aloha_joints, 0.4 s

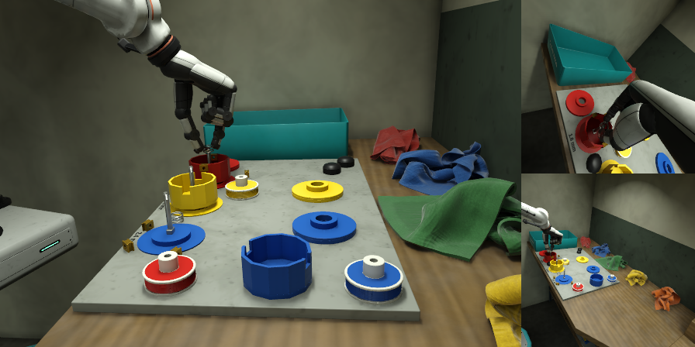R joints -31 -6 121 18 40 -56, 451 324 904, 0 0 -100, 54 84 0, 8, tips 21 44 177, 22 84 178, 10 63 92, -14 60 82, -31 58 74. Torso joints 355. Base. Camera 898 -397 1095, -40 87 -30, 92 40 -5
[-0.534, -0.102, 2.105, 0.318, 0.704, -0.984, 0.06, 0.021, 0.044, 0.177, 0.022, 0.084, 0.178, 0.010, 0.063, 0.092, -0.014, 0.060, 0.082, -0.031, 0.058, 0.074, 0.355, 0.000, 0.000, 0.000]

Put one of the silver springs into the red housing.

[-0.533, -0.075, 2.146, 0.392, 0.633, -1.030, 0.00, 0.023, 0.051, 0.175, 0.023, 0.078, 0.176, 0.010, 0.063, 0.092, -0.015, 0.061, 0.081, -0.031, 0.058, 0.074, 0.355, 0.000, 0.000, 0.000]
